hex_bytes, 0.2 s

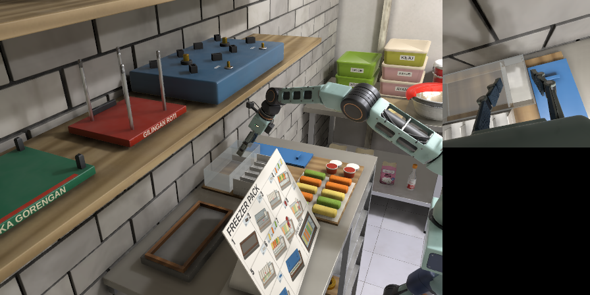R 67 752 1452, -42 87 25, 48 -2 87, 76. Base. Camera 825, -2 46 89, 100 5 0

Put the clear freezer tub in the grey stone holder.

7EB80081380080080073B800800800
